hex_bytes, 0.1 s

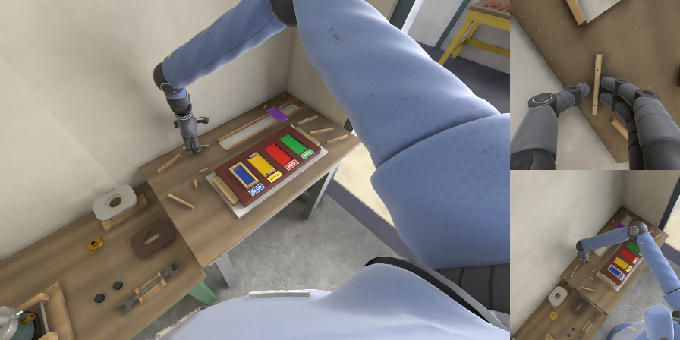R -269 717 676, -2 99 12, 12 12 -99, 19, tips 0 -22 176, 15 20 178, -15 20 178. Base. Head -13 53. Camera 745, 0 80 60, 100 0 0

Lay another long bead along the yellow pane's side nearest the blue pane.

80A806813800800800DF1800800800800800800800800800800800800800800
